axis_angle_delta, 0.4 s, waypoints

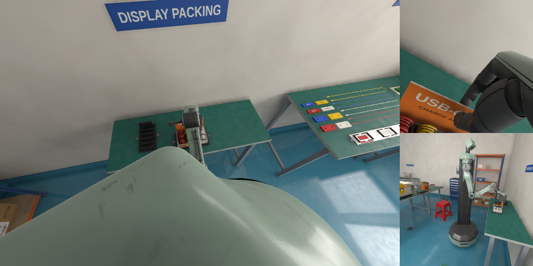R 297 504 929, 7 13 -99, 54 83 14, 4, tips 20 41 149, 22 72 150, 8 54 81, -13 49 73. Base. Head 56 59. Camera 68 56 1597, 29 43 -85, 83 -56 0

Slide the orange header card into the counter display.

position: 0.0 0.0 0.7; gripper: 0.4; thumb: -0.1 -0.1 0.0; index: 0.0 0.0 0.0; middle: -0.1 -0.1 0.8; ring: 0.0 -0.1 0.6
base: 0.0 0.0 0.0
head: -0.1 0.0
